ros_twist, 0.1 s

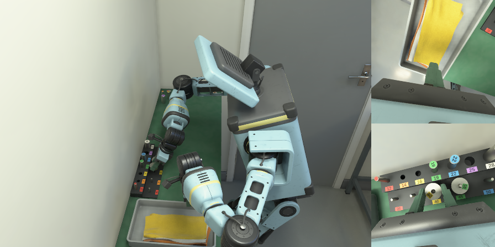R 492 17 54, 49 0 -87, -1 -100 0, 39. L 304 309 152, 0 0 -100, 17 -99 0, 0. Base. Camera 244 1122 1148, 7 -79 -60, -100 -9 0

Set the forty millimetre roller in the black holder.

right_twist: {linear: {x: 0.000, y: 0.000, z: -0.022}, angular: {x: 0.00, y: 0.00, z: 0.00}}
right_gripper: {position: 0.029}
left_twist: {linear: {x: 0.000, y: 0.000, z: 0.000}, angular: {x: 0.00, y: 0.00, z: 0.00}}
left_gripper: {position: 0.000}
cmd_vel: {linear: {x: 0.000, y: 0.000}, angular: {z: 0.00}}
